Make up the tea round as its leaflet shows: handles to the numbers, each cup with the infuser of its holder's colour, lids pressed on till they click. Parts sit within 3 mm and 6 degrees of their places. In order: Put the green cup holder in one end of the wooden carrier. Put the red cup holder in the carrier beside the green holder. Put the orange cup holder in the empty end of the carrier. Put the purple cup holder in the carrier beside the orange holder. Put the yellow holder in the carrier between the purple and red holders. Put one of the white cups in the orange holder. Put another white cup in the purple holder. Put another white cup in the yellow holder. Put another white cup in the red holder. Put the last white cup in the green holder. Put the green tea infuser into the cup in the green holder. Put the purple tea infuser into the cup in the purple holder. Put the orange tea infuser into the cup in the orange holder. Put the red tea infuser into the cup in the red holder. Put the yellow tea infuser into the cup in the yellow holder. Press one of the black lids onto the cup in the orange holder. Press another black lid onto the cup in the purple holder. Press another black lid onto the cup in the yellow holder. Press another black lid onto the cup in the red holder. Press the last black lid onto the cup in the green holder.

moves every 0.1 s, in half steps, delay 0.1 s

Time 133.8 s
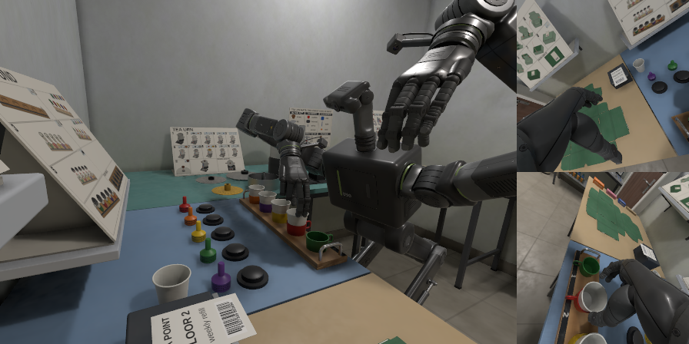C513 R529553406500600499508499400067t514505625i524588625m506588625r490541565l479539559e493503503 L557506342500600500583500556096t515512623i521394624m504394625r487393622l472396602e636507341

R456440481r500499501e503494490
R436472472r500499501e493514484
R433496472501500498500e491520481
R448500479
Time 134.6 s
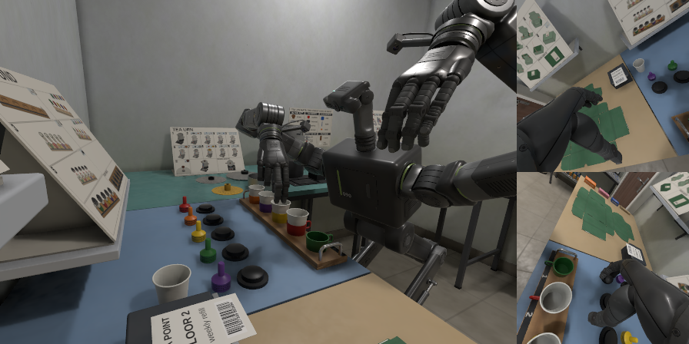C513 R514546399500600500508500400067t514506625i524588625m506588625r490540566l479539560e493504499 L557506342500600500583500556096t515512623i521394624m504394625r487393622l472396602e636507341

hold
B504502500
B514508500
B526516500
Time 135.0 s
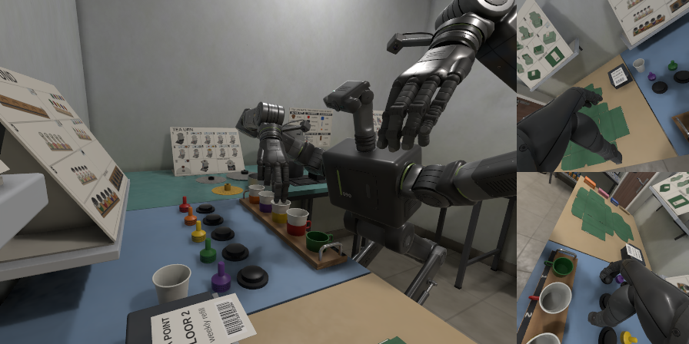C513 R513545398500600499508499400067t514506625i524588625m506588625r490540566l479539560e492504497 L556505341499600499583501556096t515512623i521394624m504394625r487393622l472396602e635507339

B532520500
B529518500
B518511500
hold
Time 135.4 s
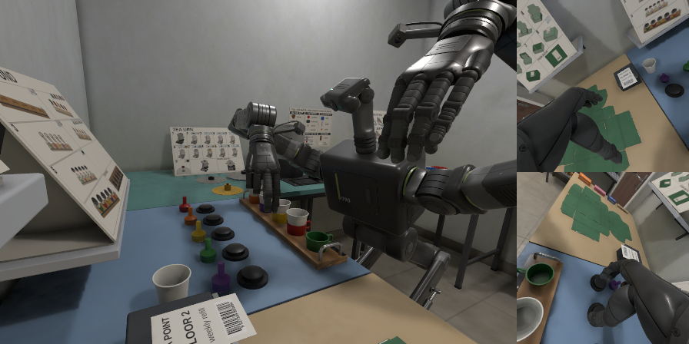C513 R507547383501600501508501400067t514506625i524588625m506588625r490540566l479539560e486504485 L550507325500600501583499556096t515512623i521394624m504394625r487393622l472396602e630508326

hold
hold
hold
hold
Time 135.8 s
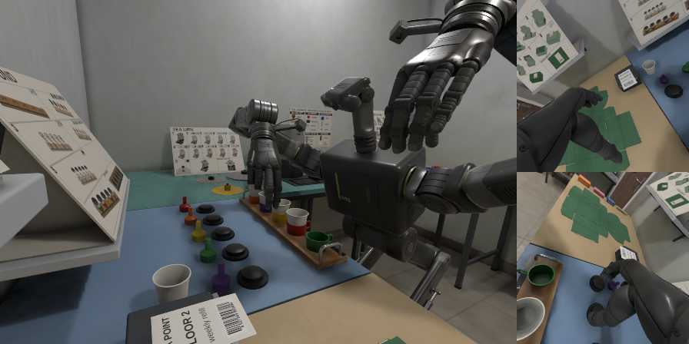C513 R508545386500600500508500400067t514506625i524588625m506588625r490540566l479539560e487504486 L551505328500600500583501556096t515512623i521394624m504394625r487393622l472396602e630507327

hold
hold
hold
hold
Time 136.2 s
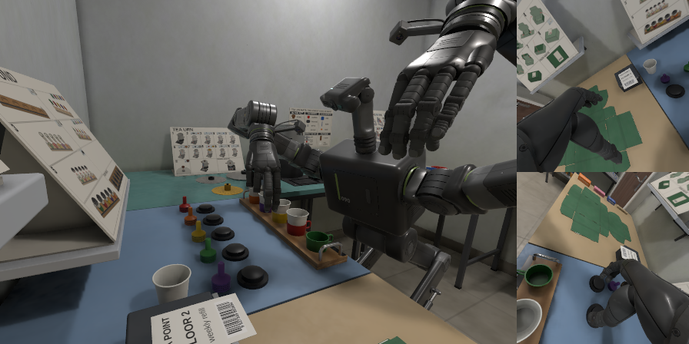C513 R508546385500600500508500400067t514506625i524588625m506588625r490540566l479539560e487504485 L551506328500600500583500556096t515512623i521394624m504394625r487393622l472396602e630507327

R499500502
R495498497500502500500t501496500i500505500m500504500
R482496483500508500500
R466496464500514500500
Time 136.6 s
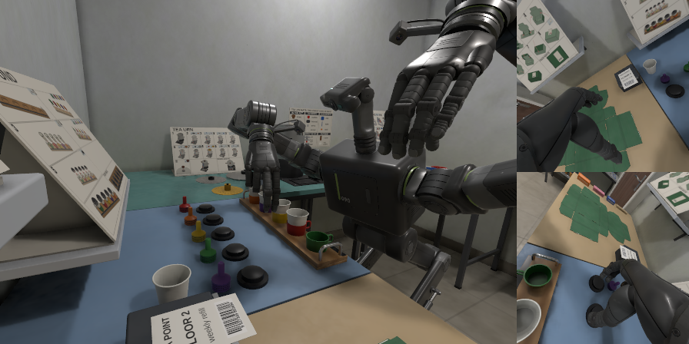C513 R506545384500600500506500400073t515503625i524591625m507591625r490540566l479539560e487504484 L551506327500600500583500556096t515512623i521394624m504394625r487393622l472396602e630507327

R447500444500522500500
R433500428500528500500e515496435
R424498421499534502500
R419496416499536502500
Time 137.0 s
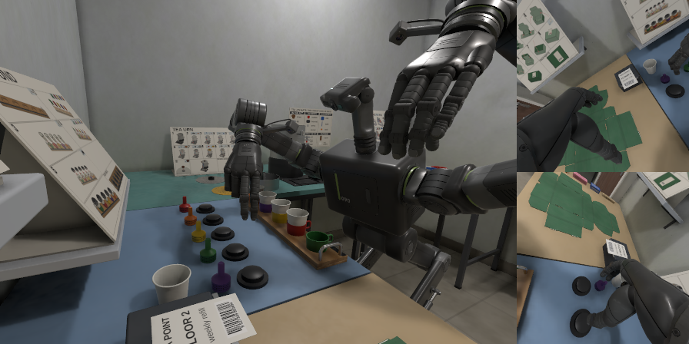C513 R494546370501600501488501401075t515502625i524592625m507592625r490540566l479539560e489504472 L551506327500600500583500556096t515512623i521394624m504394625r487393622l472396602e630507327

R418496415499536502500
R418500418499534502500e534520402
R424502421499534502500e543524398
R428506425499532502500e554534392
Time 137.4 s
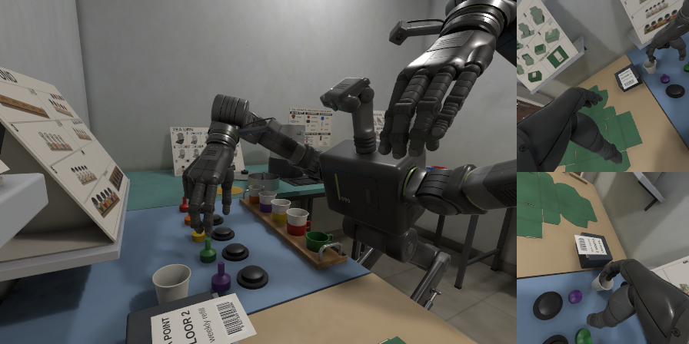C513 R478546353501600501465501406075t515502625i524592625m507592625r490540566l479539560e496507453 L551506327500600500583500556096t515512623i521394624m504394625r487393622l472396602e630507327

R438520436498530503500e550554399
R446542445498528503500e551570400
R460556461499526502500e545568422
R479558481499520502500e522548459
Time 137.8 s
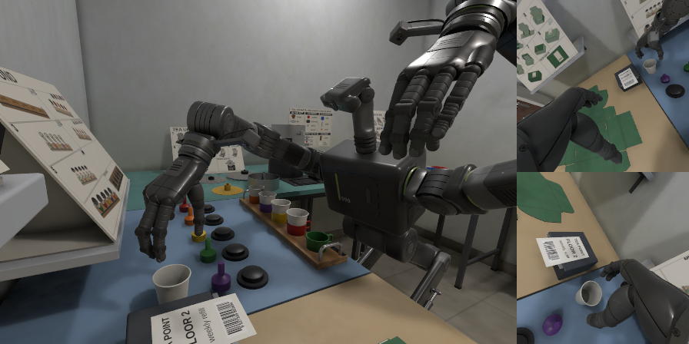C513 R467553341501600501448501415075t515502625i524592625m507592625r490540566l479539560e506518434 L551506327500600500583500556096t515512623i521394624m504394625r487393622l472396602e630507327

R491542495499514502500e505534484
Re501518494 L501494505
R502504504
hold
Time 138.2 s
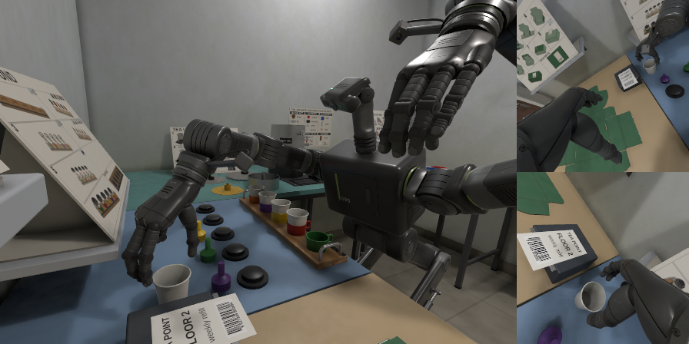C513 R466559340500600500442500418075t515502625i524592625m507592625r490540566l479539560e506522433 L551506328500600500583500556096t515512623i521394624m504394625r487393622l472396602e630507327

hold
hold
hold
R503494506
hold
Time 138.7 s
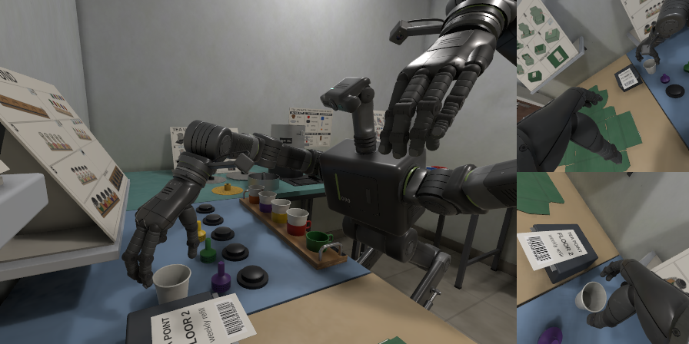C513 R466559339500600500442500418075t515502625i524592625m507592625r490540566l479539560e506522433 L551506327500600500583500556096t515512623i521394624m504394625r487393622l472396602e630507327

hold
R501498505
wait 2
R504522505t500502500i500497500m500497500
R504544505t500504500i500495500m500495500
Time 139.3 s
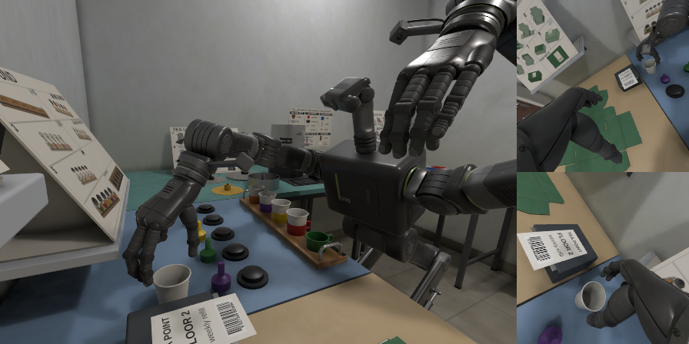C513 R466559340500600500442500418075t515502625i524592625m507592625r490540566l479539560e505522434 L551506327500600500583500556096t515512623i521394624m504394625r487393622l472396602e630507327

R502552504i500495500
R501536503t500504500i500495500m500495500
R502518504t500504500i500495500m500495500
Ri500495500m500495500
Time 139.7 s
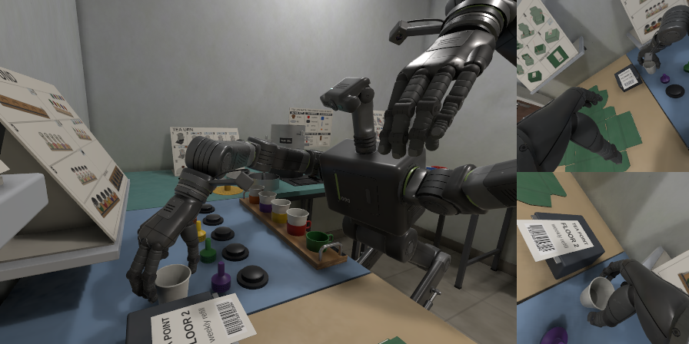C513 R466568340500600500442500418065t515506625i524586625m506586625r490540566l479539560e502526436 L551506327500600500583500556096t515512623i521394624m504394625r487393622l472396602e630507327

Rt500504500i500495500m500495500
Rt500504500i500495500m500495500
Ri500495500m500495500
Rt500504500i500495500m500495500
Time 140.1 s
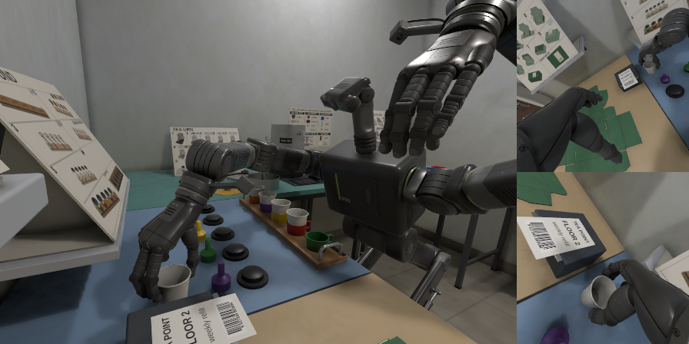C513 R466568340500600500442500418054t515511625i524580625m506580625r490540566l479539560e502526436 L551506327500600500583500556096t515512623i521394624m504394625r487393622l472396602e630507327

Rt500504500i500495500m500495500
Rt500504500i500495500m500495500
Rt500501500i500499500m500499500
R502496504t500505499i499499499m500499499r500500499l500500499
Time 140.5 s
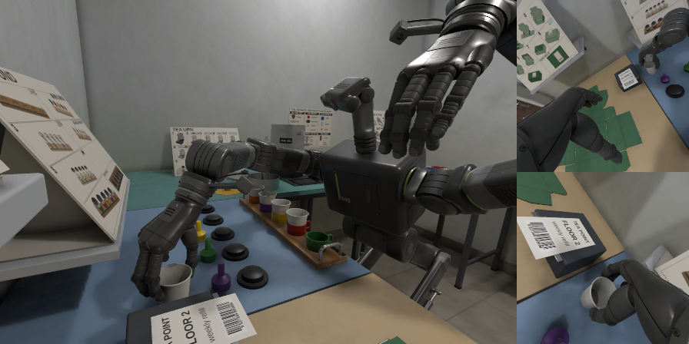C513 R466569340500600500442500418048t515512625i524576626m506575626r490540566l479539560e502526436 L551506327500600500583500556096t515512623i521394624m504394625r487393622l472396602e630507327

R502484504r500500497l500500497
R504468505i499497500m500498500
R511446509t500504500i500497500m500497500r500500497
R520430517498498499500r500501498l500501498
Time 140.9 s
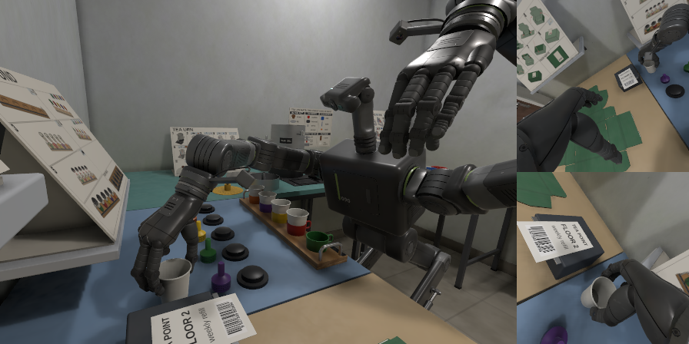C513 R467561340500600500443500418047t515514624i524576625m506575626r490540563l478539557e503524436 L551506327500600500583500556096t515512623i521394624m504394625r487393622l472396602e630507327

R544426532498486499500
R567432548500470500500
R586454559500452500500
R597474564500436500500e452492578
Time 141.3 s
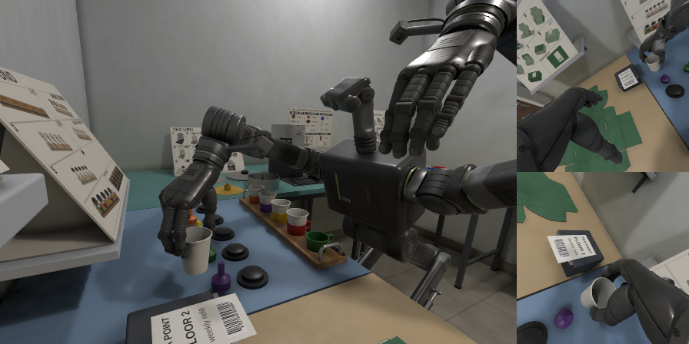C513 R481550350500600499464499407046t515514624i524575625m506575625r490541562l478540555e495516448 L551506328500600500583500556096t515512623i521394624m504394625r487393622l472396602e630507327

R601490566501424498500e457510565
R602494567501418498500e464522553
R601498566501416498500e471534538
R602500567501416498500e478534526
